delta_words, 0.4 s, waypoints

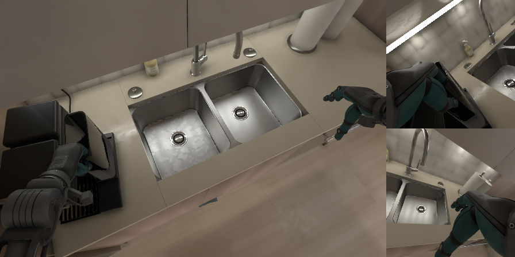R 391 493 287, -2 100 3, 6 -3 100, 96, tips 15 -12 123, 21 106 124, 4 106 125, -13 107 122. L -295 593 190, -1 97 22, 16 22 -96, 3, tips 15 -31 125, 21 -50 125, 4 -47 122, -12 -50 123. Base. Camera 803, 1 89 45, 100 -2 0

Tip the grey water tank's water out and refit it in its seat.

R right 0 L down 1 tipaway 0 close 3t498461482i497526485m501506496r500502499 B500500500
